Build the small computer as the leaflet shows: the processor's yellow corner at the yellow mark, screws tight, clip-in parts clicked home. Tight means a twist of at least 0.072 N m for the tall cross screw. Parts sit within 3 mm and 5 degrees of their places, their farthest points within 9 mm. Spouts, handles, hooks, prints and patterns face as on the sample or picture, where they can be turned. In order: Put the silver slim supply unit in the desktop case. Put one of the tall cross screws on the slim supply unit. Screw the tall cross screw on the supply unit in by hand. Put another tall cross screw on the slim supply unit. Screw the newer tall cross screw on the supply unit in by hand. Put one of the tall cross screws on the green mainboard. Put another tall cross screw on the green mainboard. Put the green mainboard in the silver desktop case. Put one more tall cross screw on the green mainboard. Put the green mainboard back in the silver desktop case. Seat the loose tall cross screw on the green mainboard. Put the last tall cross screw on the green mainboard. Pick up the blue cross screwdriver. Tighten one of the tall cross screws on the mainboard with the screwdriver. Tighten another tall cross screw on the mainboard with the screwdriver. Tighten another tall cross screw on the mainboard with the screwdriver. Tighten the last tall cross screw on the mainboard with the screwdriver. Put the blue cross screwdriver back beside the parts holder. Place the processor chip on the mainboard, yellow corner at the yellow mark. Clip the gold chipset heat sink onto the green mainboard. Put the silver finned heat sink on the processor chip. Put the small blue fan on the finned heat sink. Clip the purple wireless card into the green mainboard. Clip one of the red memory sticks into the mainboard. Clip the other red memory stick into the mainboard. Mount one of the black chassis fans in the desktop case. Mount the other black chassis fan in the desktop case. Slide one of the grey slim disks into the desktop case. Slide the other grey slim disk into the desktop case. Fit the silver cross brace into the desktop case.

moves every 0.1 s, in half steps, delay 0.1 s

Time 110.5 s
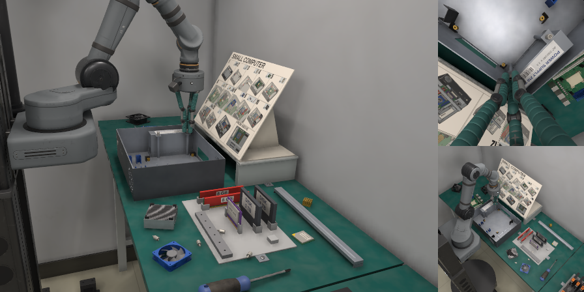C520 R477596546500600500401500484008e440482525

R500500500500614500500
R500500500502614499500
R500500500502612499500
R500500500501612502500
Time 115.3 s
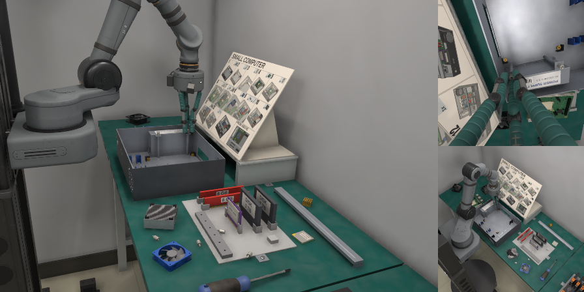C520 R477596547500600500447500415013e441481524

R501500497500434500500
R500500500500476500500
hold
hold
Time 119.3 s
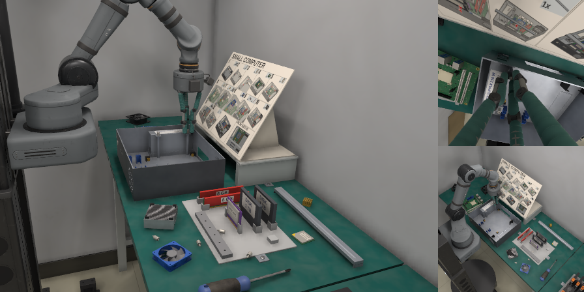C520 R477596546500600500600500497014e435486529

R500500500500386500500
R500500500500388500500
R500500500500388500500e500500500
R500498500500386500500
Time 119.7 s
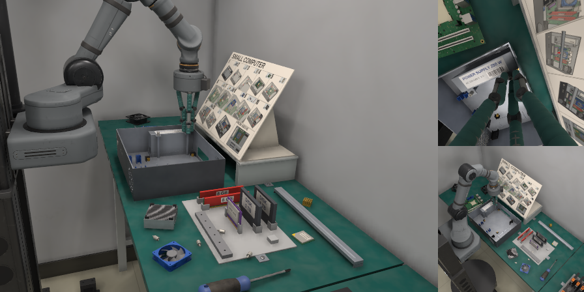C520 R477596546500600500569500572014e436485528

R498498501500386500500
R500500500500386500500
R500502500500388500500
R500500500500388500500
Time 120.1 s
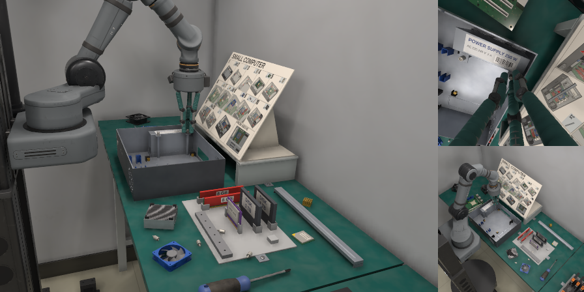C520 R477596546500600500492500600014e436484528

R500498500500386500500
R500500500500386500500
R500500500500388500500
R500500500500388500500
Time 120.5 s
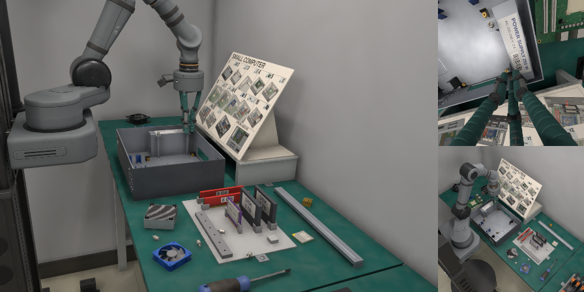C520 R477596546500600500421500561014e438483527

R500500500500386500500
R500500500500386500500
R500500500500388500500
R500500500500388500500
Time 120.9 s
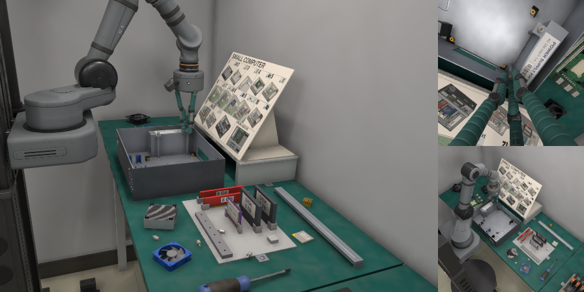C520 R477596546500600500402500482014e440482525

R500500500500386500500
R501500502500386500500e505500496
R501500502500388500500
R498500501500396500500
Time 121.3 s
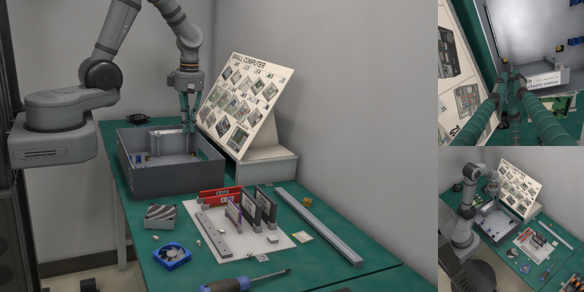C520 R477596546500600500447500415014e442481524

R500498500500434500500
R502500499500476500500
R500500500
R500500500500500500500
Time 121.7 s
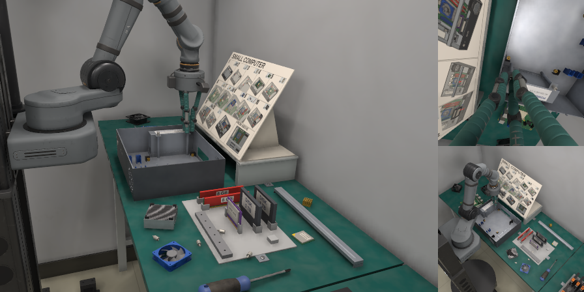C520 R477596546500600500485500401014e443481523

R500500500
R500500500500508500487
R500500500500546500500
R500500500500588500500
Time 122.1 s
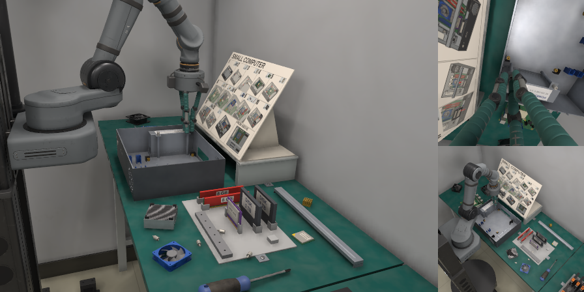C520 R477596546500600500479500402010e443481523

R501500502500610500500
R501500502500614500500
R501500502500614500500
R500500500500608500500
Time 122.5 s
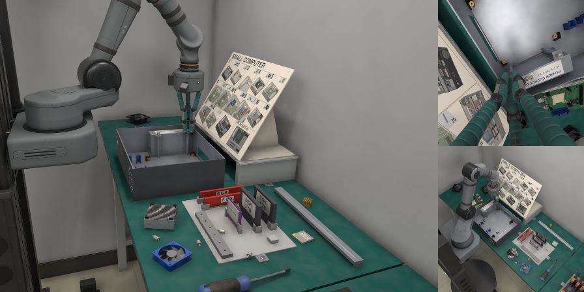C520 R477596546500600500415500447008e441482524

R500500500500582500500
R500500500500554500500
R500500500500540500500
R500500500500538500500
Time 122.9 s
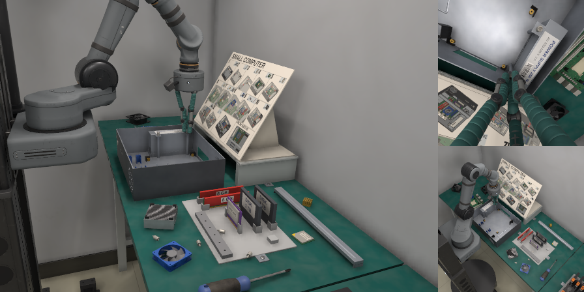C520 R477596546500600499400500499008e440482525

R500500500500536500500
R500500500502542499500
R500500500502568499500e490504508
R500500500500596500500
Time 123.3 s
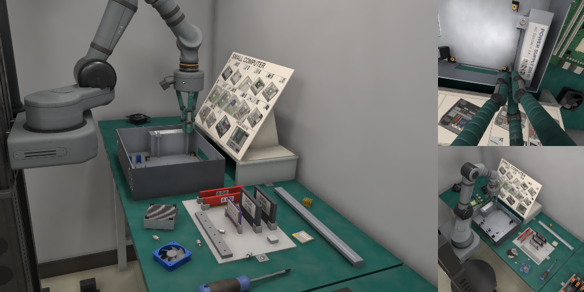C520 R477596546500600500405500530008e439482525

R500500500500610500500
R500500500501612502500
R500500500501612502500
R500500500500612500500
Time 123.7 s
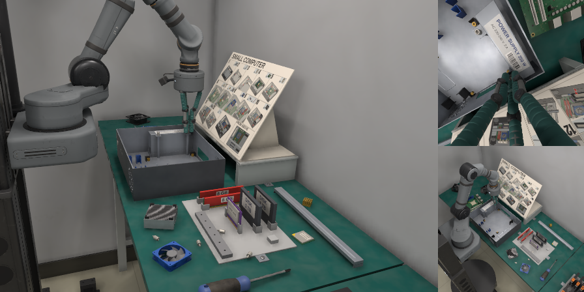C520 R477596546500600500456500590008e438483527

R500500500500614500500
R500500500500614500500
R500500500500612500500
R500500500500612500500
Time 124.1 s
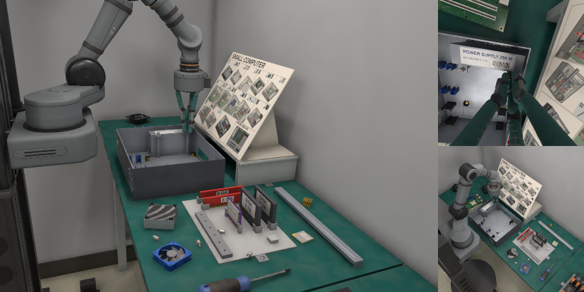C520 R477596546500600500537500593008e437484528

R500500500500614500500
R500500500500614500500
R500500500500614500500
R500500500500490500500
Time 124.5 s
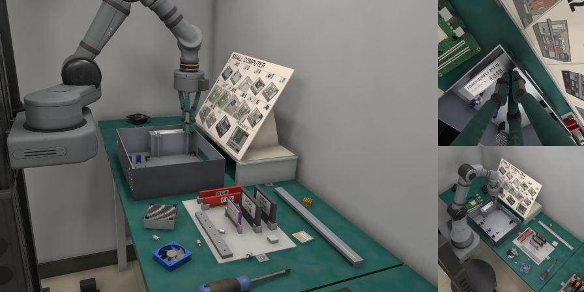C520 R477596546500600500593500535008e436485528

hold
hold
hold
hold
R500500500500524500500
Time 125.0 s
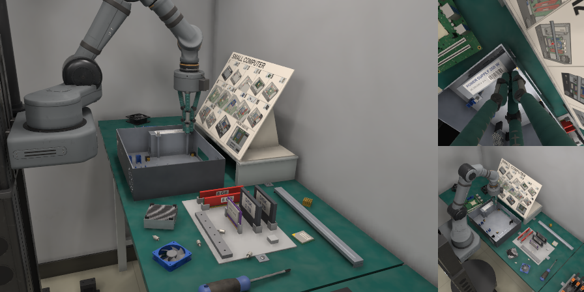C520 R477596546500600500587500549008e436485528

R500500500500546500500
R500500500500554500500
R500500500500550500510
R500500500500532500500
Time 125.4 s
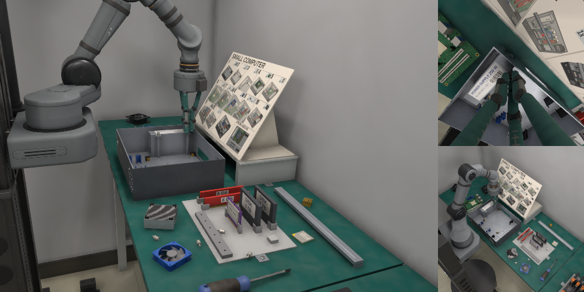C520 R477596546500600500597500525008e436485528

hold
R500500500500502500500
hold
hold
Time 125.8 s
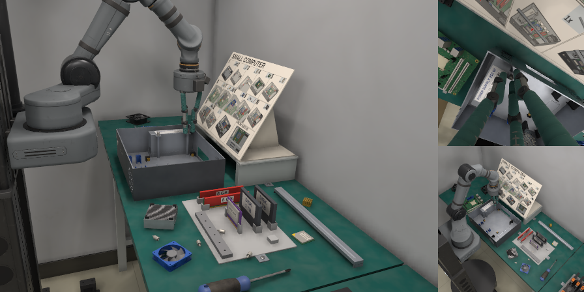C520 R477596546500600500599500511018e435486528

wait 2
R500486500
R501470497500498500500
R500464483500492500500
R498468464500486500500
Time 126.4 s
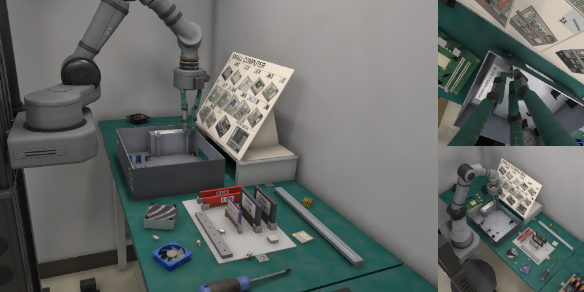C520 R477593546500600500599500511018e434484527

R498478432500478500500
R498488404500472500500
R497496385500468500500
R497500374498466501500
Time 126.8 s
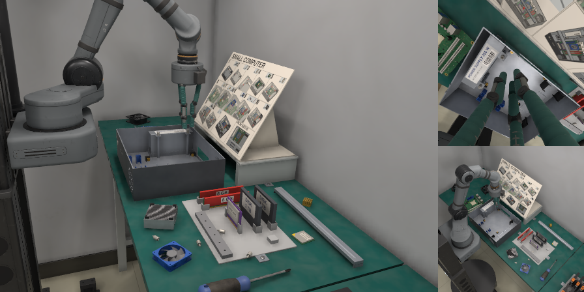C520 R477588533500600500597500526018e430480520

R495500370498464501500
R495500370498464501500
R496500368498464501500
R496502368496464501500
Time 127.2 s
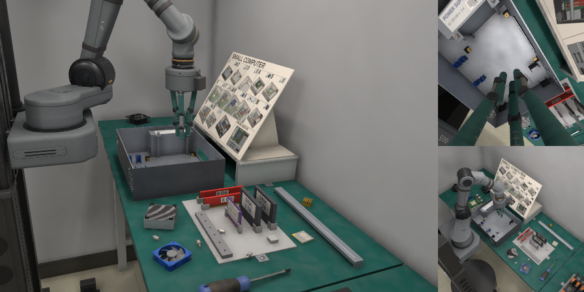C520 R476588506501600501587499550018e430478510

R496502368496464501500
R495500369498464501500
R495500369498464501500
R495500369498464501500
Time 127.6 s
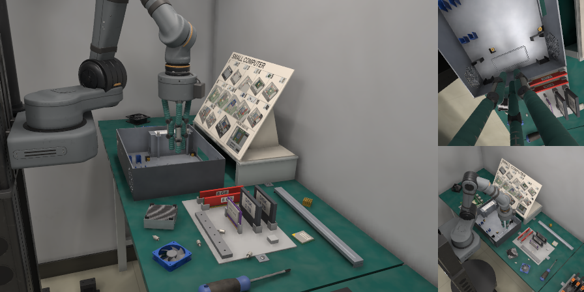C520 R475588479500600501571499571018e435477499

R495504370498464501500e534512435
R497508374497464499500
R495512386496466500500
R497518396496468500500
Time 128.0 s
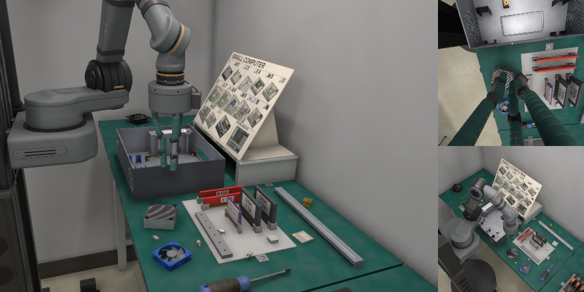C520 R475589451500600502550499587018e442479484

R499526406498468501500
R497534413498470501500
R498542425497472499500
R498546441497476499500
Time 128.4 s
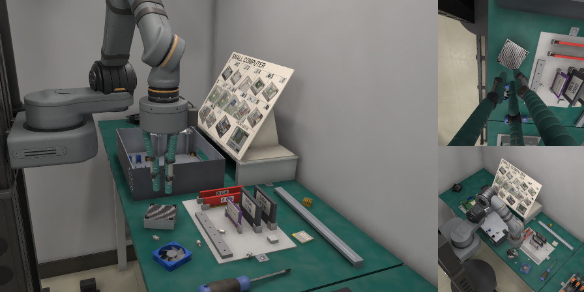C520 R474594431499600501528499596018e449484467

R498550458497480499500
R499554470497484499500
R500550483497486499500
R501542493500490500500
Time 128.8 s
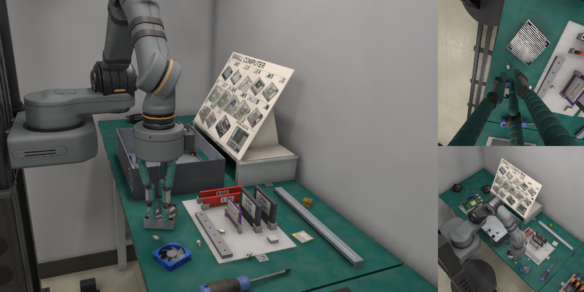C520 R474605420500600501513500599018e453490455

R500524500500496500500
hold
hold
hold
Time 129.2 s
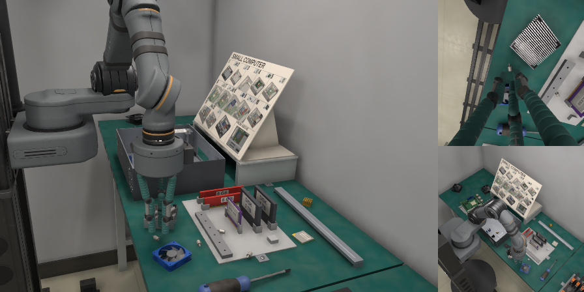C520 R474611419500600501508499600018e454493452

R499510498500508500500
R497520497500516500500
R496528500497516499500
R498530501497510499500
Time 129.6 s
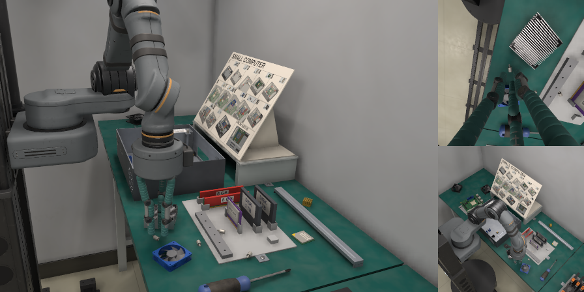C520 R474612419500600500514500599018e455494451

R498526501500504500500
R499518498
hold
hold
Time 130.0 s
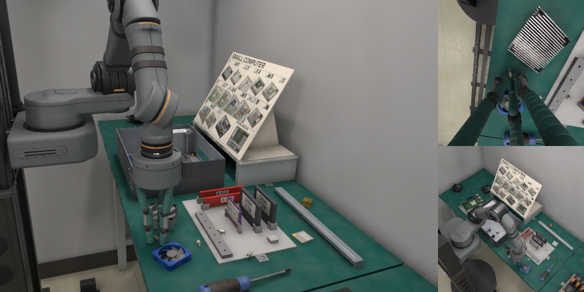C520 R473618419500600500519500598018e456497449

R500502500
R500504500
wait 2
R500502500500500500491
R500500500
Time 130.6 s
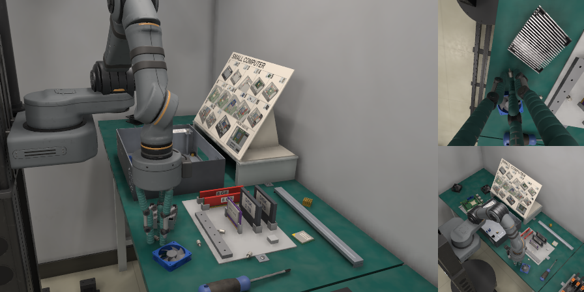C520 R473618419500600500518500598018e456497449

hold
hold
hold
R500482500
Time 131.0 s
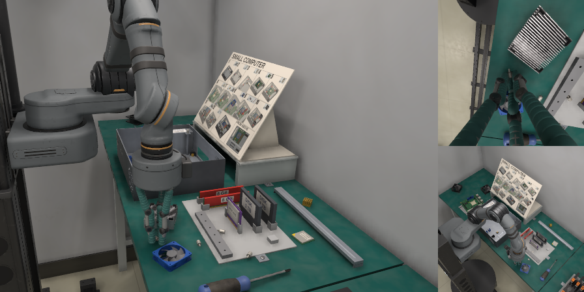C520 R473618419500600500518500598012e456497449

R501464504497502499500
R503450514492508497500
R507448527487512494500
R512450545481514490500
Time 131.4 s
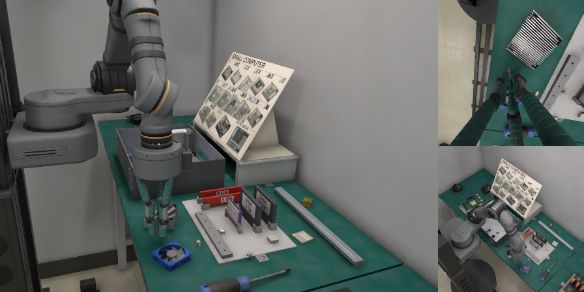C520 R474612420501600497521503598012e454492454

R516454561478518489500
R516462571478520489500
R516472573480518489500
R518478572480518489500e460494594
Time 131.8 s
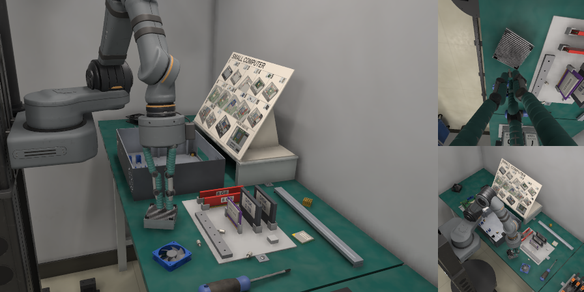C520 R476602432508598481533515593012e447484475

R517478575482518488500
R516478578481518486500
R518480577481520486500
R522478582478520483500
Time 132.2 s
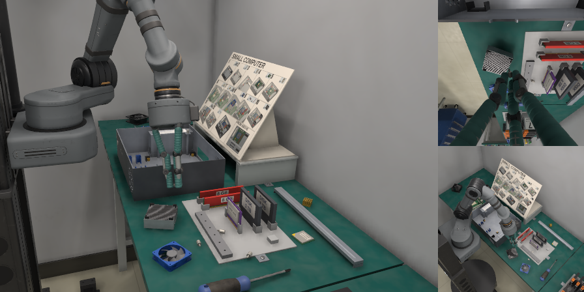C520 R480597448514593467546524586012e437484493

R524474592477520479500
R520476582479518480500
R513484559486514486500
R510494530493506492500
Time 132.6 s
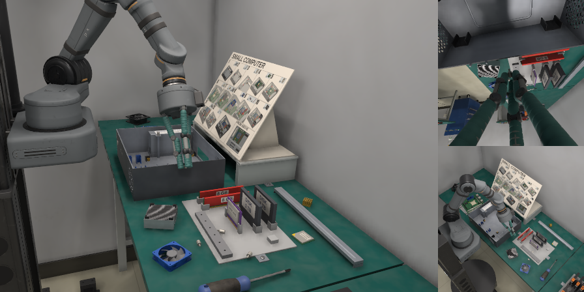C520 R484592466521584450561529574012e430487508

R504498509499502496500
hold
hold
R500512506
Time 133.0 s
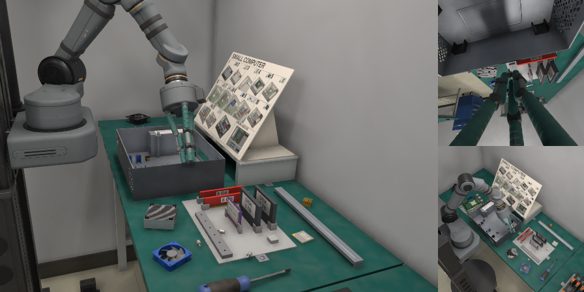C520 R485591470522582447564528571012e429488511

R499520513501498502500
R497516514
R497506514
R496500510505500502500
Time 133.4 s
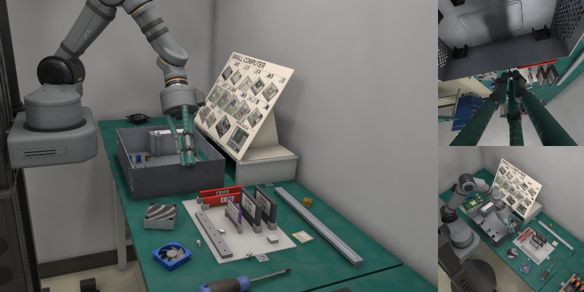C520 R485594472522582447564529572012e430489511

R497498508510500504500
R497498508521500509500
R496498506531500513500
R500498504539500517500
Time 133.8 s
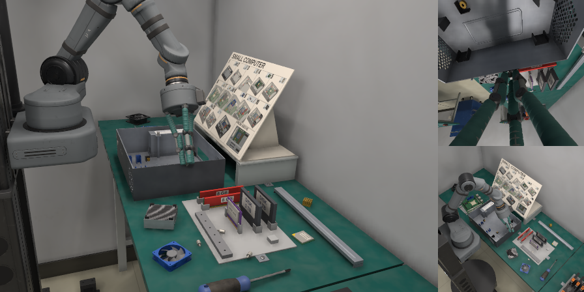C520 R484593473519586454563526574012e430487510

R499500507541500516500
R499500509533500513500
R500500506525500507500
hold
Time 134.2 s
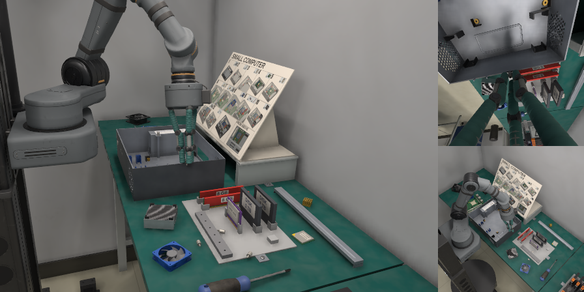C520 R483593474508597479561512578012e436482503

R500500504504500500500
hold
hold
R499490498
